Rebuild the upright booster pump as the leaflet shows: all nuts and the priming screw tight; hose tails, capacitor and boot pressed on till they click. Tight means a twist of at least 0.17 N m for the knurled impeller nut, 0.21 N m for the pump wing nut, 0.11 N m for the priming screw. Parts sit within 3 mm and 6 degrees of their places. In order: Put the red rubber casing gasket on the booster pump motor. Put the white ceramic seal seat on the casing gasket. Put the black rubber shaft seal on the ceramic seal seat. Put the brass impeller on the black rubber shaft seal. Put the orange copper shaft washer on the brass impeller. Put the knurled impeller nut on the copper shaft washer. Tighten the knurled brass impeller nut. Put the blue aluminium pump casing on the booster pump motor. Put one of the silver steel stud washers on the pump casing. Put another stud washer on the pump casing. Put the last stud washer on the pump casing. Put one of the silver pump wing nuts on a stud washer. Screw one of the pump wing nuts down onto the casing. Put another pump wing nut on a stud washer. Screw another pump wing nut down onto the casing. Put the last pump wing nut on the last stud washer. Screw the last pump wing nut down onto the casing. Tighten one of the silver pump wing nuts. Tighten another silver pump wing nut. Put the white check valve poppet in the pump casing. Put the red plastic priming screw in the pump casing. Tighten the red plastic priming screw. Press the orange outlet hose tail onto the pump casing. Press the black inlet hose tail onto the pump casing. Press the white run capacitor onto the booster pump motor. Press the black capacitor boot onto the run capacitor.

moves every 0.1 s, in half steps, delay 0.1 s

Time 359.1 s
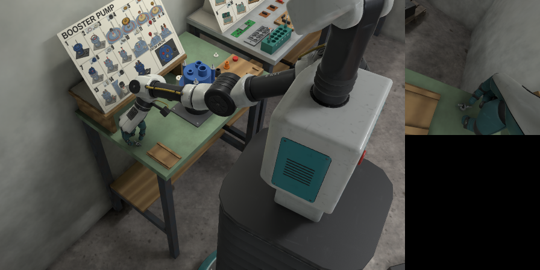C551 R439776470500600500420500440012t515527625i516566625m506544574r490540566l479539560e515695445

Ri500495500
Rt500505500i501495500
Rt500505500i501495500
Rt500505500i501495500
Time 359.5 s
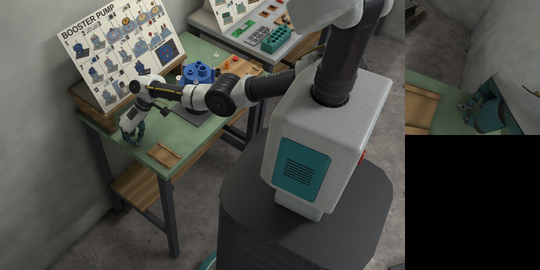C551 R439776470500600500420500440002t515535625i516559626m506544574r490540566l479539560e515695444

Rt500505500i500495500
Rt500505500i500495500
Rt500503500
Rt500505498i501494498m500500499r500500499l500500499
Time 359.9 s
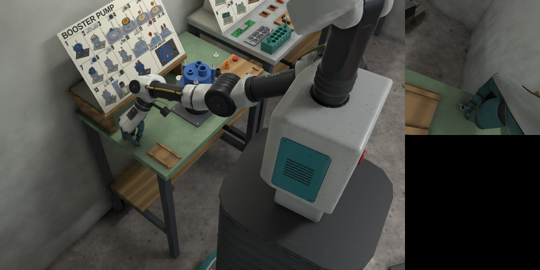C551 R439776470500600500420500440000t515539625i516555626m506544574r490540566l479539560e515695444

Rt501507497i502492497m500500497r500500497l500500497
Ri501493497
Rt501509498i501492498m500500497r500500497l500500497
R501494498t500507499i500494499m500500497r500500497l500500498
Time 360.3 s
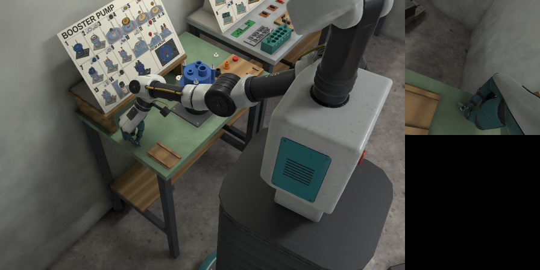C551 R439776470500600500420500440000t515540624i517554626m506544571r490540563l479540557e515695444

R503480499500502500500m500500497l500501498
R504464500500504500500r500501498
R513446504499508502500
R524434510499512502500
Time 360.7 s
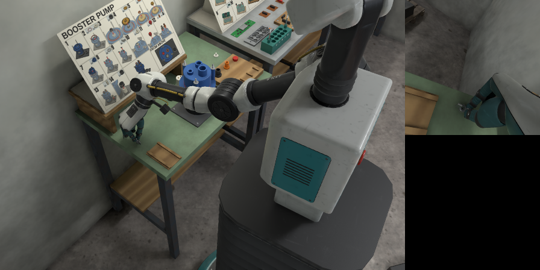C551 R439772470500600500419500442000t515539625i516553626m506544568r490541560l479540555e517698443

R536422517499518502500
R542408523497524501500
R549398528496528503500
R550392529496530503500t502509497
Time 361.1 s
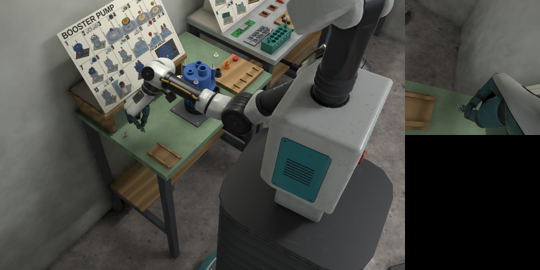C551 R446757474498600499412498453000t514539625i516552626m506544568r490541560l479541555e527709439

R554392531497530501500i501494498m500500499
R552392530496528500500t502510497i501493498m500500498r499501499l500500499
R557396534496526498500m500500498r499501498l500500498
R564402538498522499500m500500498
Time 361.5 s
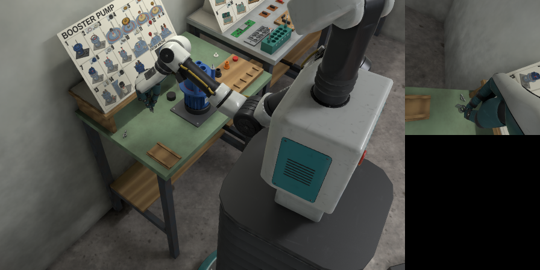C551 R456737480496600498405496471000t515539625i516552626m506544567r490542559l478541554e536714441

R572418544499518497500
R585434550500516496500t502511496l500501499
R595454557500514496500
R598474559502510496500
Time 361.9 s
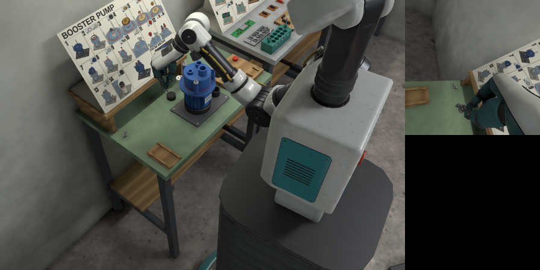C551 R470723489498600498402497483000t515539625i516553626m506544565r490542558l478541552e546714451

R596488558502508496500
R588496552502506496500t502508498i501495498
R572504539t502507498m500500501r500500501l501499501
R546514524501502498500l501499502
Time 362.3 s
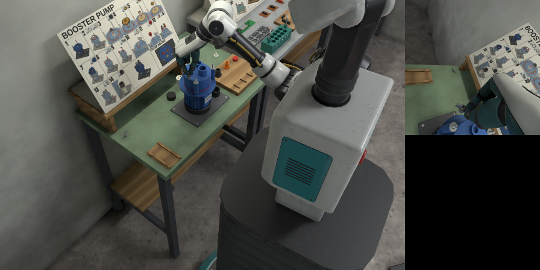C551 R488721500500600500401500488000t515539625i517552626m506544565r490542558l478542552e568711466

R523516511i500497499m500500502r500499502
R507510503
hold
hold
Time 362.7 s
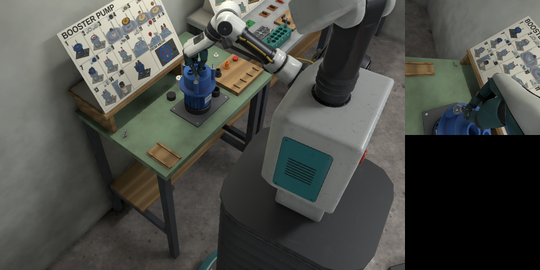C551 R493724503500600500401500488000t515538625i517552626m506544567r490541560l479540554e578708470

R499498497
hold
R496502498495500502500
R494504499492500503500
R493506501489500504500
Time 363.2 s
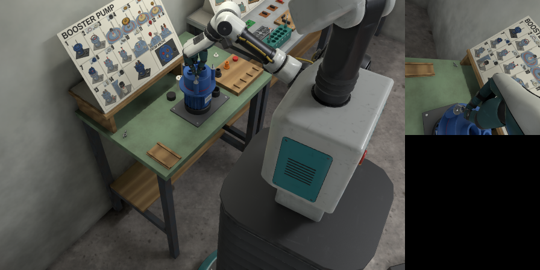C551 R493725503500600498401499488000t515538625i517552626m506544567r490541560l479540554e578708470

R495508502492500503500
R498510499
R499510497
hold
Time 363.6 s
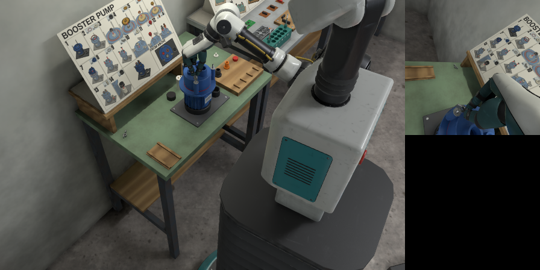C551 R492726504498600493401497488000t515538625i517552626m506544567r490541560l479540554e578707471

hold
hold
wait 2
R501498498
R501500498
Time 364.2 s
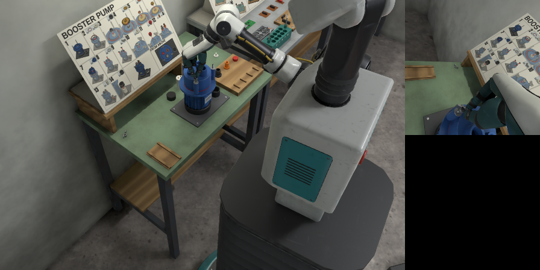C551 R492727503498600493401497488000t515538625i517552626m506544567r490541560l479540554e578708470

R501504498
R499508497
R499508497
R499504497502502501500
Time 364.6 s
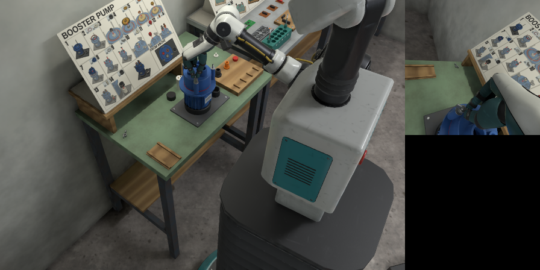C551 R492729503498600493401497488000t515538625i517552626m506544567r490541560l479540554e579708470

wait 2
Rt501507498i500498499
Rt500503499i500499500
Rt500499500i500501500
Rt500497500i499503501
Rt500495500i499505501
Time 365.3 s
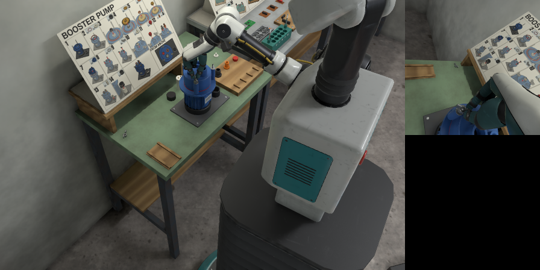C551 R492729503498600494401497489000t515537625i517552626m506544567r490541560l479540554e579708469

Rt501486499i498520500m500500503r500500502l500500502
Rt500487499i498521499m500500505r500500503l500498503
Rt500491499i499513498m500500505r500501503
Rt500497500i500504499r500500502l501499503
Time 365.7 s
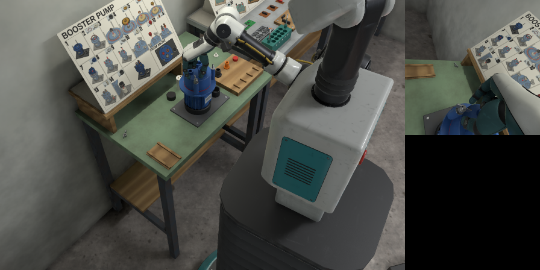C551 R492730503498600494401497489018t515524625i515570626m506544571r490541562l478539557e579708469

Rm500500502r500500502
R500496496t500501500i500499500
R507498486505508498500r500500501l500500501
R514502476512516494500r500499501
R520500487512514494500
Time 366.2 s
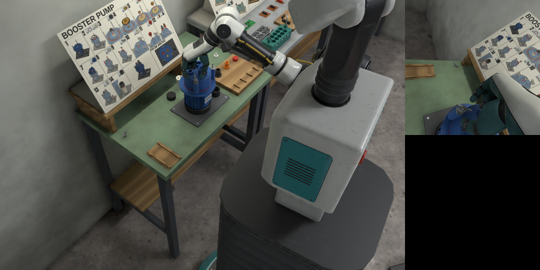C551 R492730503498600495400498491019t515523624i515571625m507544574r490541565l479539559e579709469

R520498510r500499501
R526496524
R531500519
R537498502
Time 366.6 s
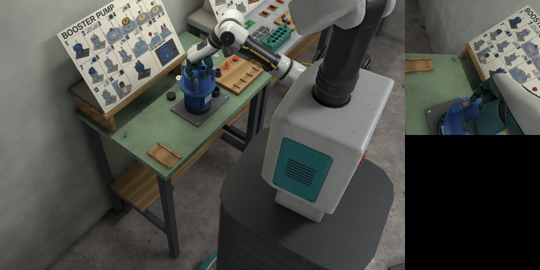C551 R496730503500600500400500497019t515523624i515571625m507544574r490540566l478539559e584709468

R536498486i500497500
R527498471
R512498461i501494499
R495498460i502493499
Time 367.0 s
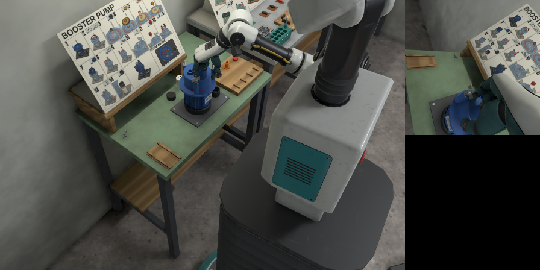C551 R502730503500600500400500497021t515523624i514575626m507544574r490540566l478539559e595703471

R479498461i502494499
R467498473i501498500
R459498489500500500500
R463498509i500504501
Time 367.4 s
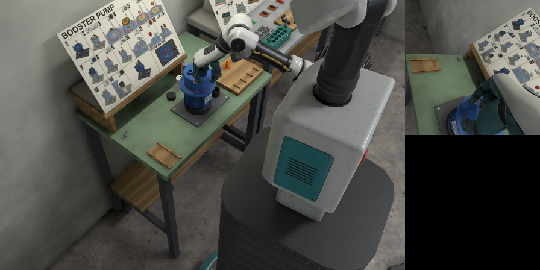C551 R500730497500600500400500497016t515523624i516565624m507544574r490540566l478539559e591708467

R471498524i500506501
R485500535i499507501
R501498538i499507501
R518498531i498506501
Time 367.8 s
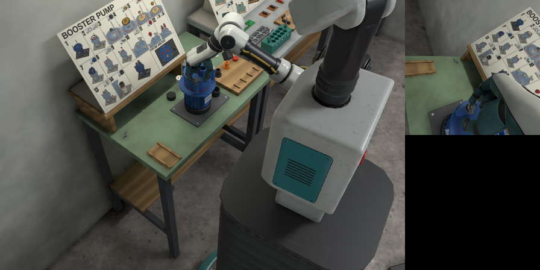C551 R495730500500600500400500497017t515524624i517567625m507544574r490540566l479539559e583711466

R532498520
R537498502
R536498486i499497500
R524496469i500495500
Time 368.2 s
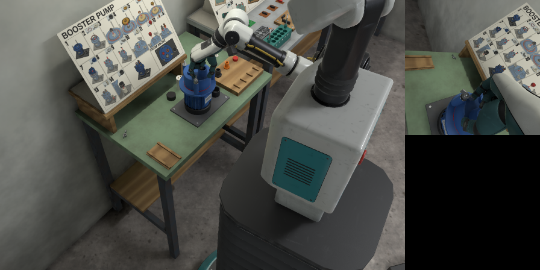C551 R500730505500600500400500497021t515524624i515576626m506544574r490540566l479539559e590706470

R513498460i501493499
R494498457i502492499
R477498456i502492499
R465498472
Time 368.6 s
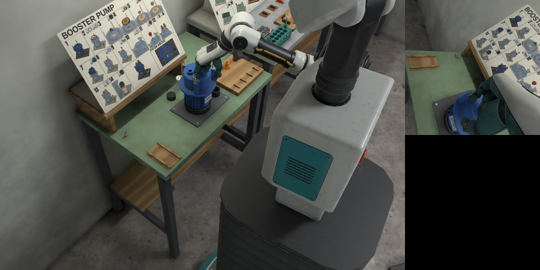C551 R503730500500600501400500498019t515523624i514571625m507544574r490540566l479539559e596705470

R458498491
R463500511i500503501
R472500526i499505501
R488500534i499507501
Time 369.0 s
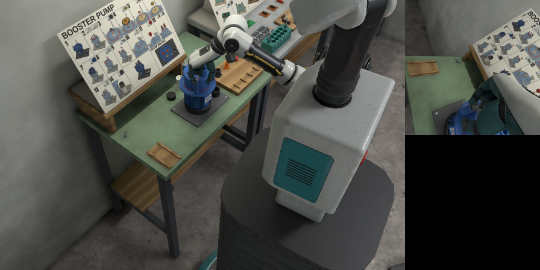C551 R497730497500600500400500497015t515523624i516564625m507544574r490540566l479539559e585711465

R504498538i499507501
R521496530i499506500
R532496520i499503500
R536498500500500500500i499499500
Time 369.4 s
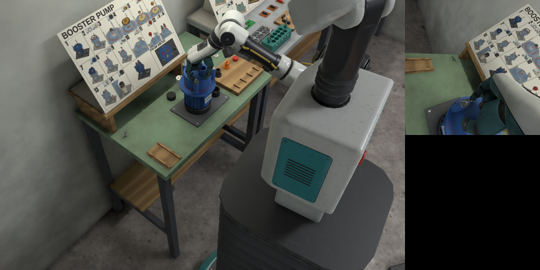C551 R496731504500600500400500497020t515524624i515573626m507544574r490540566l479539559e585709468

R535498483i499496500
R525498468i500494499
R511498459i501492499
R492498456i501492499
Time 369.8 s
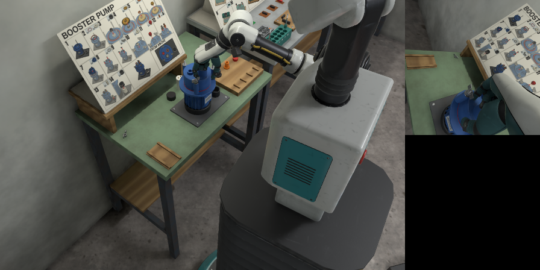C551 R502731503500600500400500497021t515523624i513576626m507544574r490540566l479539559e595703471

R475498459i501494499
R466498474i501498500
R460498492
R463498511i500504501
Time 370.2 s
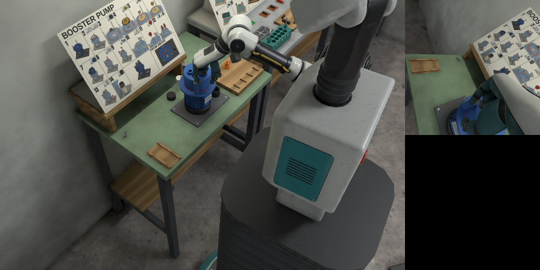C551 R500730497500600500400500498016t515523624i515565624m507544574r490540566l479539559e591709466

R472500526i499506501
R490500535i499507501
R505498536i499507501
R521496530i499505501
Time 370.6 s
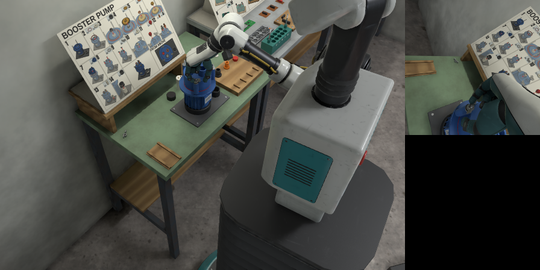C551 R495731500500600500400500497017t515524624i516567625m507544574r490540566l479539559e583711466

R532496518i499502500
R538498499i499499500
R536498482i499497500
R523498467i500495500
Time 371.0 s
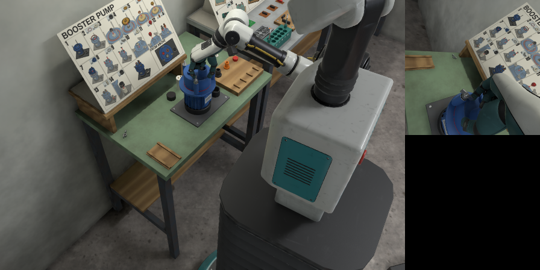C551 R500731505500600500400500497021t515524624i515576626m507544574r490540566l479539559e591706470

R508498460i501493499
R491498458i502492499
R476498457i502493499
R464498474
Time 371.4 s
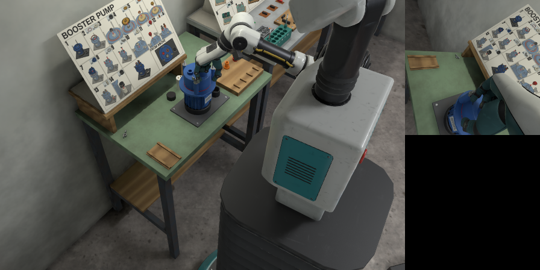C551 R503731501500600500400500498019t515523624i514572625m507544574r490540566l479539559e596705469

R458498491
R463500513i500504501
R473500524i499506501
R484500523i499507501
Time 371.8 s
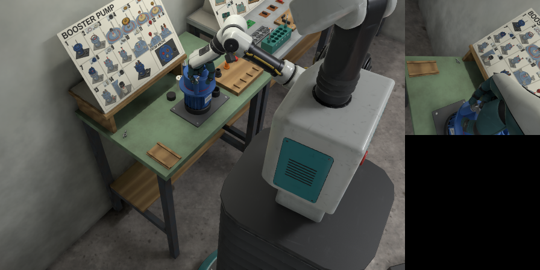C551 R496731497500600500400500497015t515523624i516564624m507544574r490540566l479539559e585711465

R494498513i498506501
Ri498506501
hold
hold
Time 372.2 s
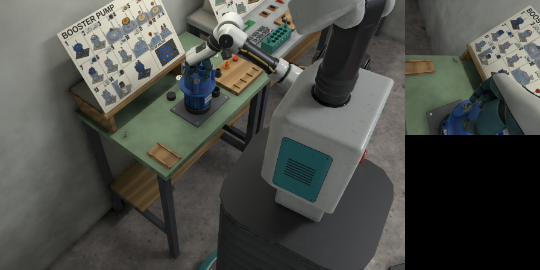C551 R494731501500600500400500497019t515524624i515571626m507544574r490540566l479539559e582711465

R499496488
R500492482i500499499
R498476481500502500500i500498499
R491458482499504502500
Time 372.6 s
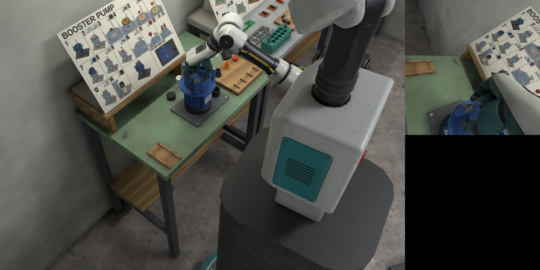C551 R495731499500600500400500497020t515524624i514573626m507544574r490540566l479539559e582712465

R469458467493508505500i501499500
R447470445488514507500
R427486427481520511500i500499500
R417494420478524514500
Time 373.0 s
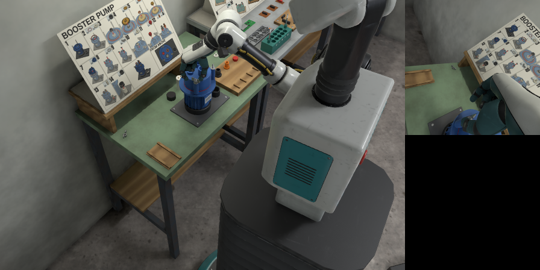C551 R490724494497600496400497502019t515524624i515571625m507544574r490540566l479539559e575714462

R411508421474526516500
R411520428473528518500
R410538443472530517500
R411554459471530519500
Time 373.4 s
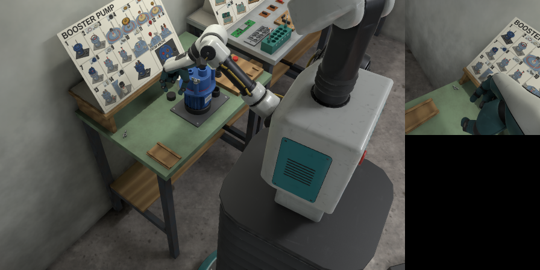C551 R473726479485597481403489520019t515524624i515571625m507544574r490540566l479539559e558722443

R416572481471532519500
R421584497473532520500
R429590510473532520500
R430594515473530520500
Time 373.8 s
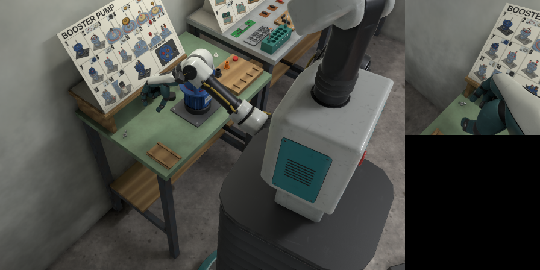C551 R456738474469589468411484542019t515524624i515571625m507544574r490540566l479539559e551723431

R431596518473530518500
R434594517476528517500
R441588516480524515500
R448578515483520512500
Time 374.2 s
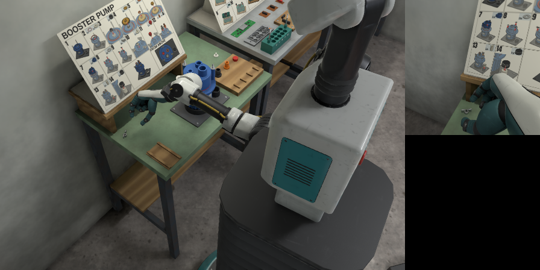C551 R442756476452578460422484560019t515524624i515571625m507544574r490540566l479539559e546721431

R465560512489516508500
R481544506493512505500
R495522502
R500508500
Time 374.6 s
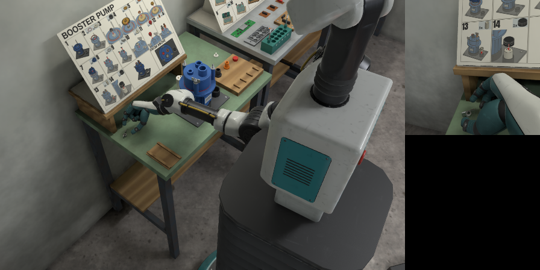C551 R433769478444571458430485569019t515524624i515571625m507544574r490540566l479539559e539718435

hold
hold
hold
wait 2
R500496500
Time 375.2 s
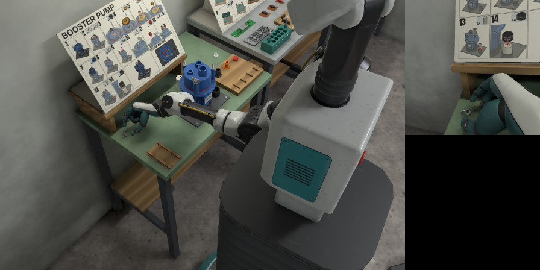C551 R433770479443571458431485570019t515524624i515571625m507544574r490540566l479539559e539717435

hold
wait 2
Rt500499500
R495498497496506498500
R490498497493512497500
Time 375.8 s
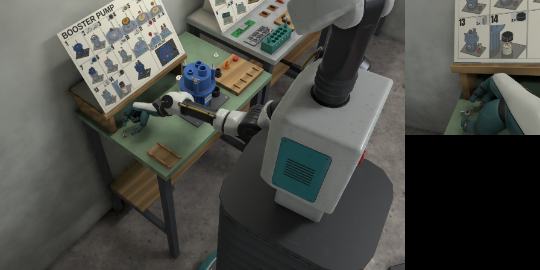C551 R433770479443571458431485571019t515523624i515571625m507544574r490540566l479539559e539717435

R487496496492516494500
R489498495492516494500
R489500495492518494500
R489502495490518493500
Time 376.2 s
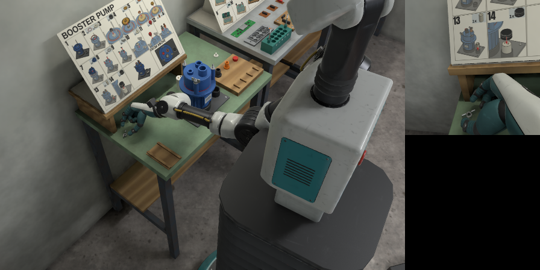C551 R431770479441570460438492578020t515523624i515571625m507544574r490540566l479539559e536717433

R491502496492516494500
R495504497495512496500
R496508498496508498500
R496508498
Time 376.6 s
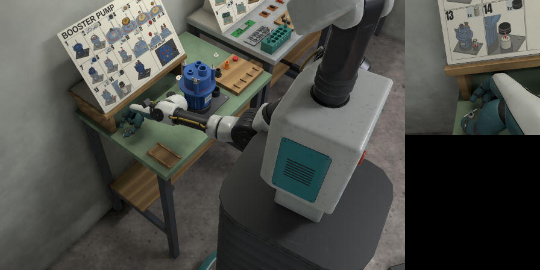C551 R429772479440571463445498584020t515523624i515571625m507544574r490540566l479539559e534716430

R499510497498504499500
R499510497499504497500
R499510497
R499508497
